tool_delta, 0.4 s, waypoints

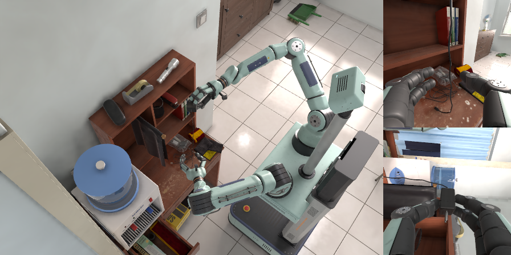R -10 1348 997, -74 -1 -67, 0 -100 0, 27, tips 0 -26 176, 15 24 177, -15 23 177. L -37 1791 926, -24 26 94, 97 0 25, 57, tips 0 40 176, 15 -39 178, -15 -39 178. Camera 2614, -1 84 54, 100 2 0

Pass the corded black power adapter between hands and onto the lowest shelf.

R500500500500500500485t500526490i500479492m500480492 L499501496500500500495t500496500i500504500m500504500
